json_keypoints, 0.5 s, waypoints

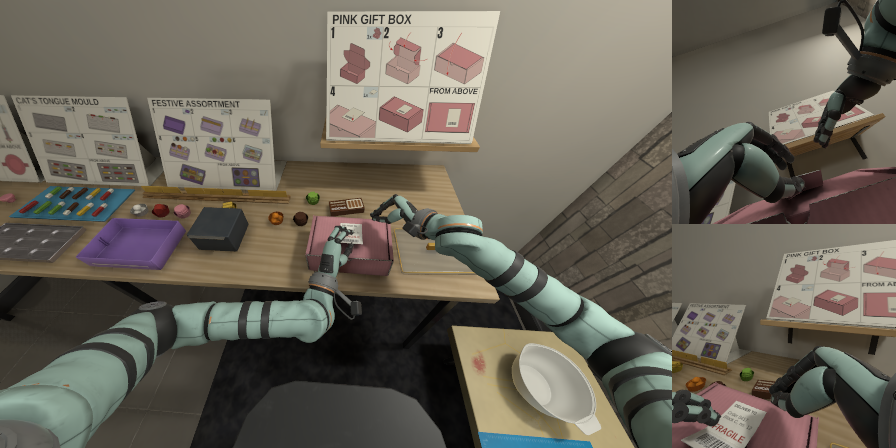R 533 -66 143, 18 72 -66, 97 -2 24, 0, tips 11 34 103, 18 40 105, 3 41 105. L 482 -3 111, 82 -45 -35, -48 -21 -85, 21, tips 13 -20 105, 18 -53 105, 3 -54 105. Base. Head 4 42. Camera 147 5 558, 65 5 -76, 6 -100 -1
{"right": {"points": [510.9, -152.6, 223.0, 523.0, -65.4, 140.8, 542.4, -65.8, 145.6], "thumb": [11.2, 33.9, 103.0], "index": [18.4, 39.7, 104.6], "middle": [3.2, 40.7, 104.9]}, "left": {"points": [382.9, 51.3, 153.0, 471.8, -7.1, 93.7, 491.2, 1.4, 128.5], "thumb": [13.0, -20.0, 104.5], "index": [17.9, -52.9, 105.5], "middle": [3.0, -53.6, 105.1]}, "base": [0.0, 0.0, 0.000], "head": [0.064, 0.727]}

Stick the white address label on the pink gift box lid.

{"right": {"points": [510.9, -152.6, 223.0, 522.9, -65.5, 140.8, 542.3, -65.9, 145.6], "thumb": [11.2, 34.9, 102.0], "index": [18.9, 41.5, 104.8], "middle": [3.2, 40.8, 105.0]}, "left": {"points": [382.8, 52.0, 153.3, 472.0, -6.2, 94.7, 490.7, 2.0, 128.1], "thumb": [12.2, -22.0, 104.6], "index": [17.4, -53.3, 105.4], "middle": [3.1, -53.2, 105.1]}, "base": [0.0, 0.1, 0.000]}
